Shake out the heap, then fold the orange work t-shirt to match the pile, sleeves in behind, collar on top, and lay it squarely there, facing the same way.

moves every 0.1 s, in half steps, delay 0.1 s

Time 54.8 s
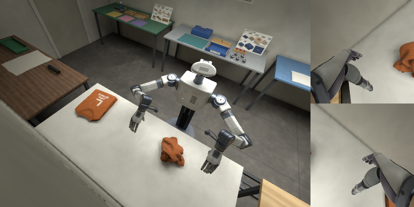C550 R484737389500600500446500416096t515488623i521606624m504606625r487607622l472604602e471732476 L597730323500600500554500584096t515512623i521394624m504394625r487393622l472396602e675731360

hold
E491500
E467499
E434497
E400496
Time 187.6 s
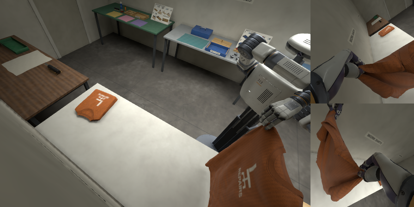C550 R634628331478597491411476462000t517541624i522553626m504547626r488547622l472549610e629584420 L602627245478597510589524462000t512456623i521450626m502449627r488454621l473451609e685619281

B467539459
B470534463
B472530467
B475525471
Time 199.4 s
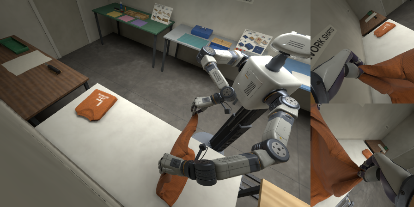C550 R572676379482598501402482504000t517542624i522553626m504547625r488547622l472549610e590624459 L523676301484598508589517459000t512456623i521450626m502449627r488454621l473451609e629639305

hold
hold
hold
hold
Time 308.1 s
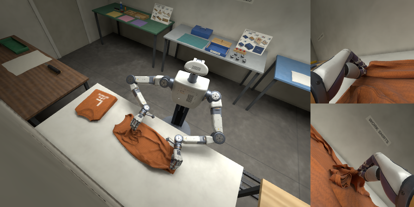C550 R472776402453557432492421439000t515542625i522552626m504550625r487547622l472548609e457739518 L549785327462562431483568571000t514463625i522449626m503449627r488452622l473451609e645760379

Le506566543
Le501566548
Le497564552
Le494562555
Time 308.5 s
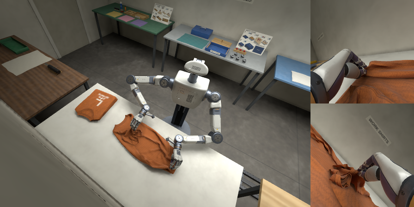C550 R472776402453557433492421439000t515542625i522552626m504550625r487547622l472548609e457739518 L549785327462562431483568571000t514463625i522449626m503449627r488452622l473451609e646771386

Le488560558
R500500500 Le484558562
Le478556564
L500500500498502501500e481548561
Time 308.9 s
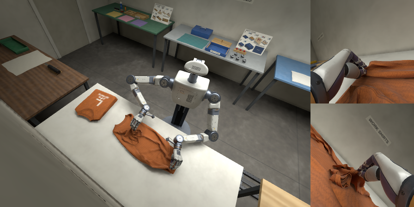C550 R472776402453557432492421439000t515542625i522552626m504550625r487547622l472548609e457739518 L549785327462562431483568571000t514463625i522449626m503449627r488452622l473451609e643783397

R502500504500502500500 L502496499496508500500e495530539
R501500506497504499500 L504490498494514496500
R501500508497506497500 L508486499491518495500
R503500507496506495500 L508486499491520495500
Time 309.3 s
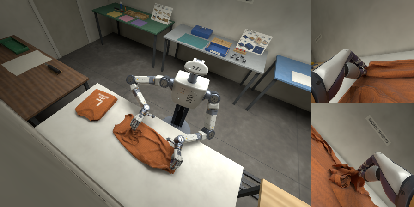C550 R472776403452557433491421440000t515542625i522552626m504550625r487547622l472548609e457739518 L549784327460562432487570571000t515463625i522449626m503449627r488452622l473451609e642789405

R504500509498506495500 L509486500491524495500
R502500510498508495500 L509486500490526493500
R501500513496508495500t506539478 L509486500490530493500
R503500512496508495500 L509488500489530494500
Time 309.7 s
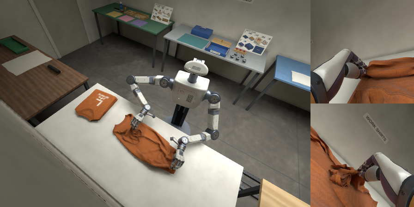C550 R472776405451557434485420442000t515542624i522552626m504550625r487547622l472548609e457740518 L550781327452559435500574567000t515463625i522449626m503449627r488452622l473451609e651786402

R504500514495508493500 L509488500489532494500
R504500514495508493500 L509492500488532492500
R504500514495510493500 L511494500488532492500
R504500514495510493500 L511496500488532492500
